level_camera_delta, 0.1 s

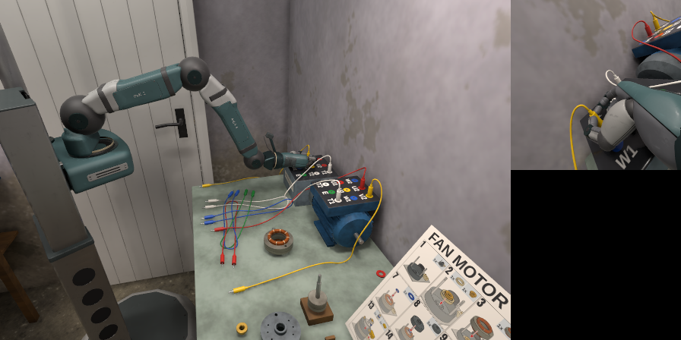R 194 530 1052, 60 23 77, 78 4 -62, 0, tips 20 36 106, 19 56 109, 6 46 62. Base. Camera 657, -2 49 87, 100 3 0

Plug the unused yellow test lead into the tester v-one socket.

R499507499500500501499t501520486i504479483m500500500 B500500500
